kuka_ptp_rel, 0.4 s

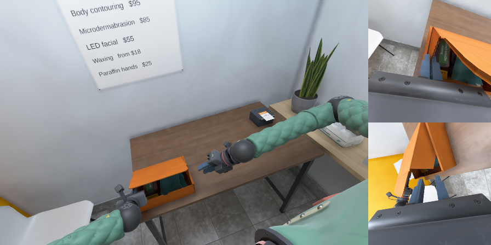R joints 58 42 -91 135 24 -51 127, 528 63 187, 39 66 -64, -21 -62 -76, 26. L joints 76 78 -120 132 -10 -50 101, 598 382 127, 81 -6 -59, -6 -100 3, 3. Torso joints 816. Base. Camera 100 245 856, 74 -22 -64, -37 -92 -12

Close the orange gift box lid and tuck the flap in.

R: PTP_REL {A1 -1.96, A2 3.03, A3 2.07, A4 -2.02, A5 6.10, A6 14.45, A7 -0.06}
R: GRIP(26.6)
L: PTP_REL {A1 -0.01, A2 0.01, A3 0.00, A4 -0.03, A5 -0.01, A6 0.05, A7 0.02}
L: GRIP(4.2)
